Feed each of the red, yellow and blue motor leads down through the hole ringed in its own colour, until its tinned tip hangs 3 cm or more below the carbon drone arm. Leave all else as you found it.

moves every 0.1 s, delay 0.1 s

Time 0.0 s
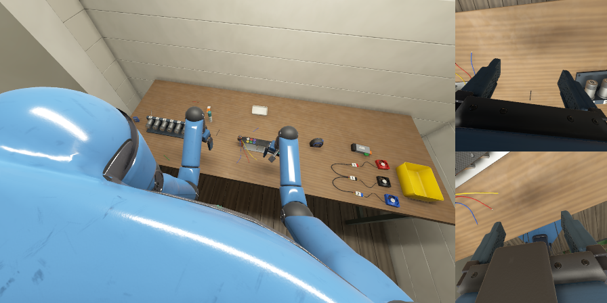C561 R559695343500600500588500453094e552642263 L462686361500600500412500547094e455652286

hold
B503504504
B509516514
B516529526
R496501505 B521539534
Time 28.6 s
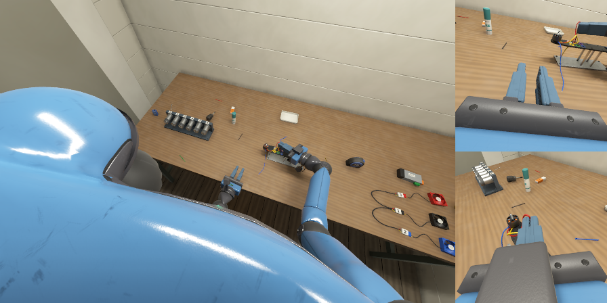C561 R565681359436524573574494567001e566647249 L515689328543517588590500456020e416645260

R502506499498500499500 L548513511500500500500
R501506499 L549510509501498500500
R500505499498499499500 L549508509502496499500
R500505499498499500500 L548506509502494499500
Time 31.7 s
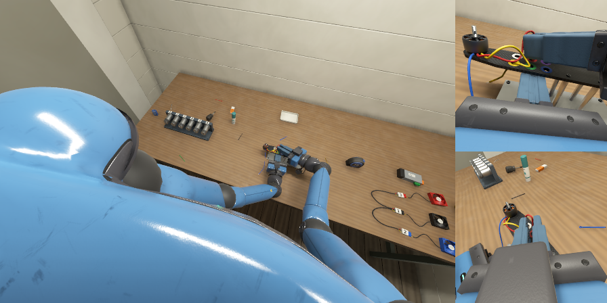C561 R566687358435529570573501568010e567646250 L568697357527507596596500473001e491645280

R504497495 L500502500498500501500
R507494492 L500504499496500502500
R509492490 L500506499493500502500
R510491488 L500507499492500502500
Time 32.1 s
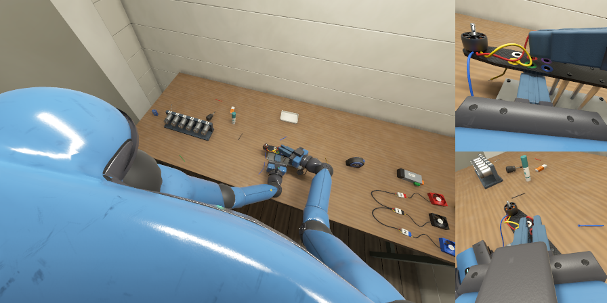C561 R568686356435529570574501568010e567647249 L568698356527511596596500473001e490646280

R512491488 L499507499491500502500
R511491488 L499508499491500502500
R509492490 L500507499492500502500
R505495494 L500505499494500502513
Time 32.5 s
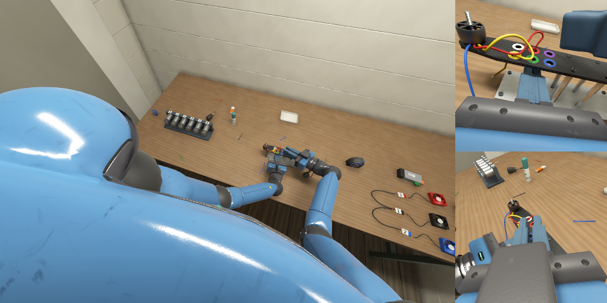C561 R573682351435529570574501568010e567648245 L568701356526524593596500473001e487647279

hold
R500499500
R500499500
hold
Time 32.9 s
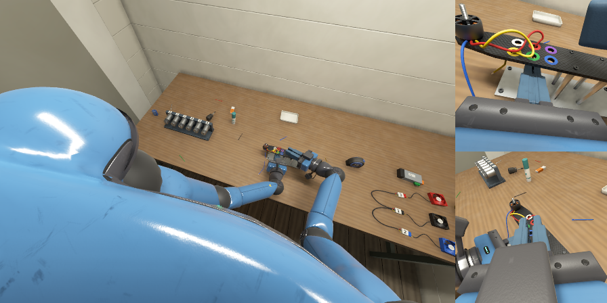C561 R574681349435529570573501568010e567648244 L568703356526529592596500473001e486647279

hold
L500500500
hold
hold
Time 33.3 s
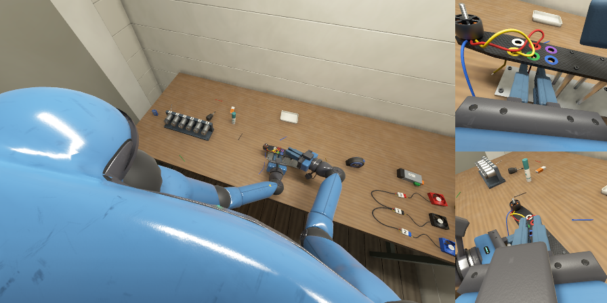C561 R574681349435529570573501568010e567648244 L568703356526529592596500473014e486647279

R498499497493505499526 L497499490
R495498493487510499500 L493498479
R492499489486511498500 L485495471501502499500
R491500489486511498500 L478492468502503499500
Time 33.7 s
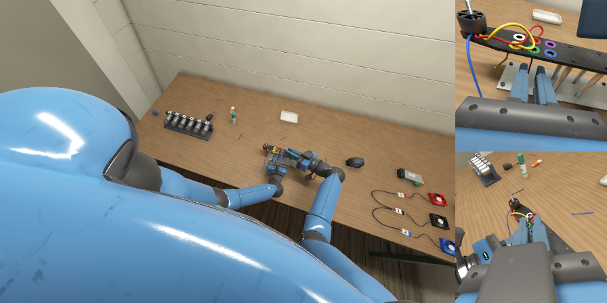C561 R573680348440536572578507562010e563650239 L566703351526530592596500473014e483649277

R490503490486511498500 L469491472502503499500
R490505491486511498500 L464489478503503499506
R490507491485512498500 L459489484503503499500
R489508491485512498500 L456488486503503499500
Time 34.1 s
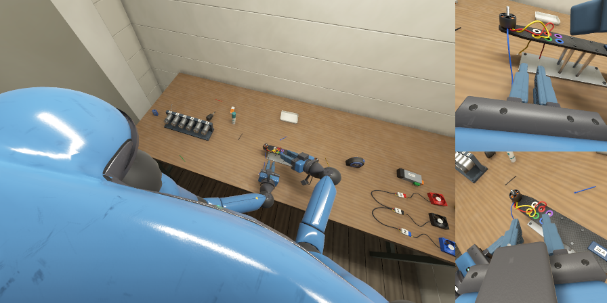C561 R569681344454553571588516545036e557653233 L554699339531527591595500468014e463654271

R488508491486511498500 L455487488503504499500
R488508491486511498500 L455487489503504499500
R488509492485511498500 L456488490503503499500
R487511492485511498500 L457489491503503499500
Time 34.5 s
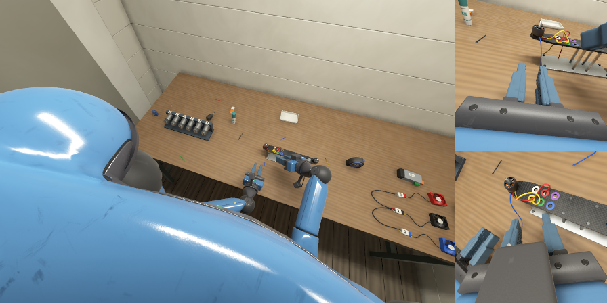C561 R564685339468570564595521524036e553653228 L535693334536523590593500463020e439653266

R487511493486511498500 L460490491503503499500
R488511493486512498500 L463491490502503499500
R488511494485512498500 L468492489502503499500
R487511495485511499500 L473493490503503499500
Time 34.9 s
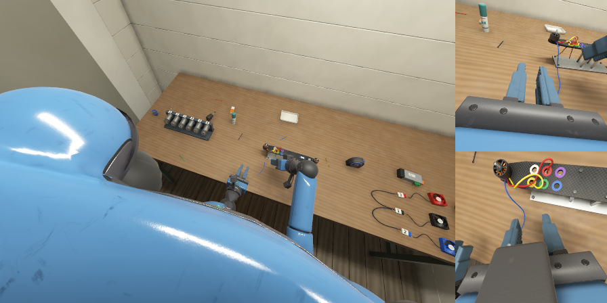C561 R559690336481584551598521502036e552653229 L517689329541520589591500458020e420647261

R488511496485511499500 L485496494
R489511497485511498500
R489511499486511498500
R490511500486511498500
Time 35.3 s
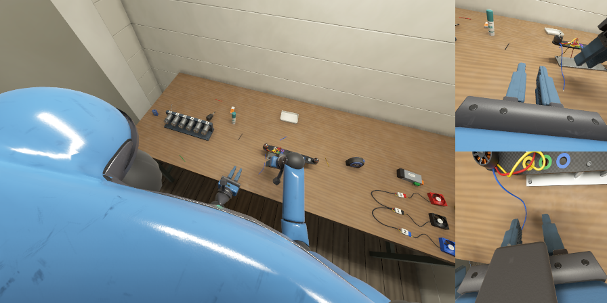C561 R554695334491594533597516481036e551652236 L509687326544517588590500456020e413644260

R490510501485511498500 L500500500
R490509502485511498500 L499500500
R492508503486511498500
R494506503487511498500
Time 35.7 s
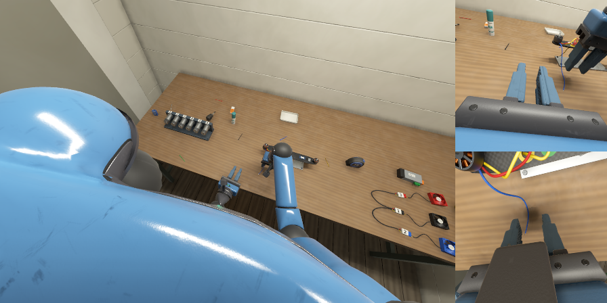C561 R549700335498599513592507461036e549649248 L509687326544517588590500456020e412644260

R497503502492507499500
R498501501497502500500
hold
hold
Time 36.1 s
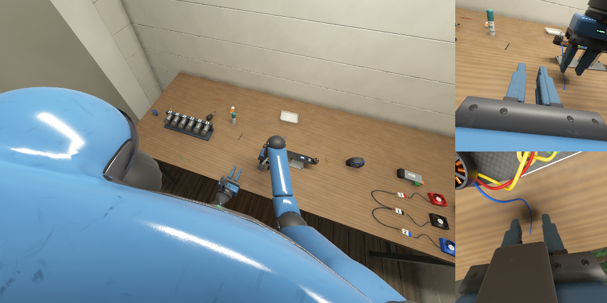C561 R547702335500600500587500451036e548646256 L509687326544517588590500456020e412644260

R501503501500500500477
R501507502
R501508502
R501508502
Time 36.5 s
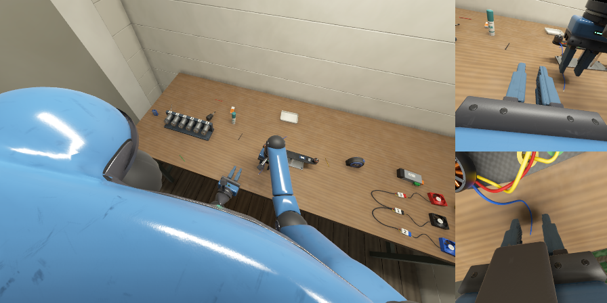C561 R547703336500600499587499451036e548645257 L509687327544517588590500456020e412644260

R500511501
R500514500
R500513500
R500509500
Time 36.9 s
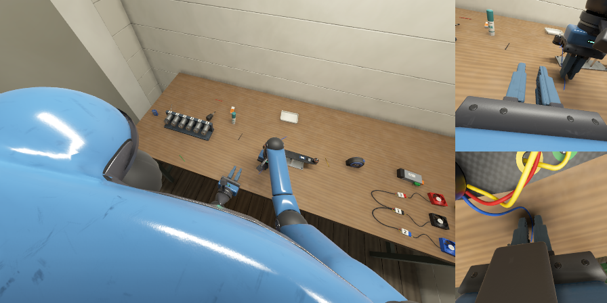C561 R547708337500600499587499451013e548645257 L509687327544517588590500456020e412644260

hold
hold
R500501500500500500487
hold
hold
